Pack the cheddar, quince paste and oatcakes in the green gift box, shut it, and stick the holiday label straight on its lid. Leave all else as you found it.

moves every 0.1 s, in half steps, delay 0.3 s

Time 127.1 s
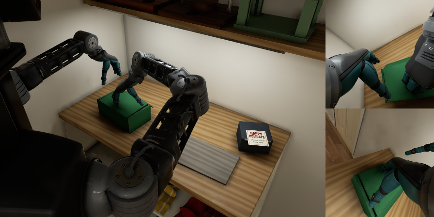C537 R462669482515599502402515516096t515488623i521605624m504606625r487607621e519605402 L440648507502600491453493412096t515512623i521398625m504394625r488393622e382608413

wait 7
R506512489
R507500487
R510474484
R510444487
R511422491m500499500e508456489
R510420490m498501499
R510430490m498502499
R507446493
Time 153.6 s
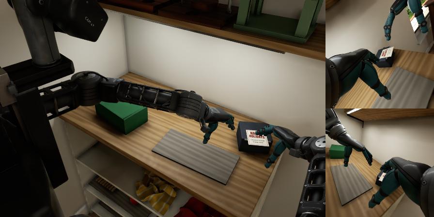C537 R584658403461588527499470595096t515488623i521606624m504607625r487607621e553623296 L551661428514598515414520453096t515513623i522394624m505394626r488393622e435619436

Ri499500500m500497500
Ri498500500m500477498r500487502
Ri496500500m501449480r500457494
Ri495500500m502446461r502436466
Rm502463457r503449447
Rm501485472
Rm501496489r501497476
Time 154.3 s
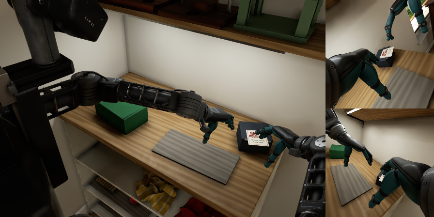C537 R584658403461588527498470595091t515488623i519606624m504581622r487591623e553623296 L550661428514598515414520453096t515513623i522394624m505394626r488393622e435620436

Rm500498493r500500492
Rt500502501i499498501m500500495r500500496
R500502500506504497500t500512502i499489502m500500496r500500498
R501506501513508493500t500512501i500489501
R504512501520512489500t500513501i500486501
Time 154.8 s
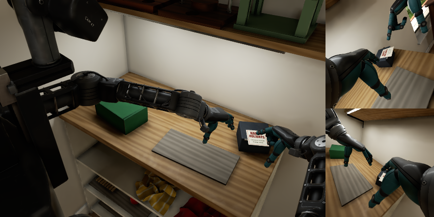C537 R584658403461588527498470595072t515488623i515606624m506544578r490540568e553623296 L550661428514598515414520453096t515513623i522394624m505394626r488393622e435620436

R504514504525514486500i500489500
R506516506530516484500i500488500
R504516504530518484500t500502498i500489500
R504518504530518484500t500507499i500489500
R504516507530518484500t500510500i500489500
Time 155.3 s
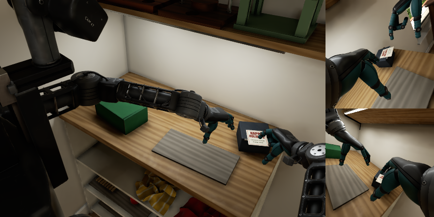C537 R585660404469586540503458591048t515503626i515589626m506544574r490540566e553627289 L550661428514598515414520453096t515513623i522394624m505394626r488393622e435620436

R504518507531518483500t500511500i500494500
R504518507530518481500t500511500i500495500
R504520510528518483500t500510500
R506522514530518484500t500501499i500495499e455592509
R509534525527516487500t501500500i500499500e444602534
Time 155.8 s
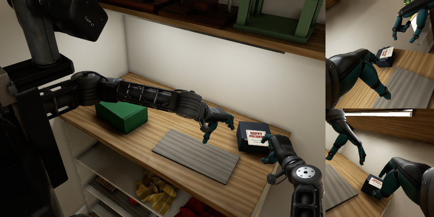C537 R587663407490575565508435576031t515513625i515573626m506543574r490540566e550638279 L550661428514598515414520453096t515513623i522394624m505394626r488393622e435620436

R510548541520514489500t500503499i500496499e442592561
R510546549513510493500t501513498i501489497m500500498r500501498e456560569
R507538547t500501500i500501500m500500499r500500499
R506522528t500500501m500500501r500500501
Rr500500501
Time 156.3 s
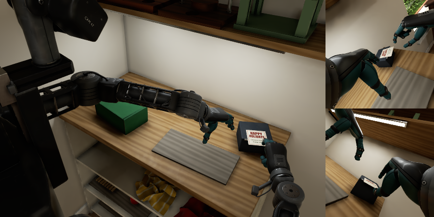C537 R589670413509559580508419559022t515519624i515570625m506543574r490540566e539660284 L550661428514598515414519453096t515513623i522394624m505394626r488393622e435620436

R500502500m500500501r500500501
hold
hold
hold
R500500511t500506500i500495500
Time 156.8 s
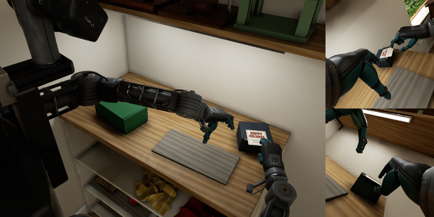C537 R591675419511557582508418556019t515523625i515570625m506543575r490540566e535664293 L550661428514598515414520453096t515513623i522394624m505394626r488393622e435620436

R499500524
R497498540t500506500
R499498544t500505500i500495500
R500500540t500505500i500495500
R500500531t500505500i500495500
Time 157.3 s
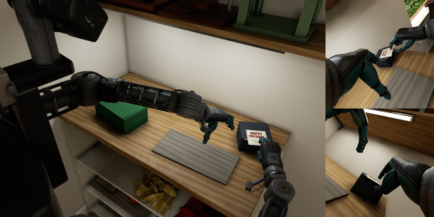C537 R590676422511557582508418556012t515528625i515566625m506543574r490540566e535663295 L550661428514598515414520453096t515513623i522394624m505394626r488393622e435620436

R501500518t499505500i500495500
Rt500505500i501495500
Rt500505500i501495500
Rt500505500i501495500
Rt500506500i500495500
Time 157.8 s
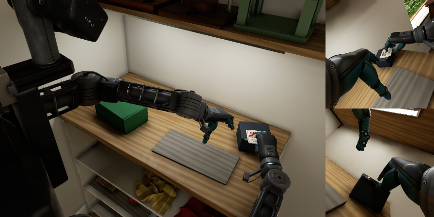C537 R590676430511557582508418556002t515535625i516560626m506543574r490540566e534662305 L550661428514598515414520453096t515513623i522394624m505394626r488393622e435620436

Ri500495500
Rt500505499i500496499r500500499
Rt501509496i502491496m500500498r500500498
Rt501515494i502486494m500500497r500500497
Rt501515494m500500497r500500497
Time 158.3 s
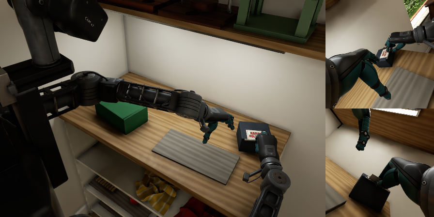C537 R590676430511557581508418556000t515541625i516554626m506543574r490540566e534662305 L550661428514598515414520453096t515513623i522394624m505394626r488393622e435620436

Rm500500497r500500497
Rm500500497r500500497
R499498499m500500497r500500497
R499490496m500500497r500500497
R499480493i503486494m500500497r500501497
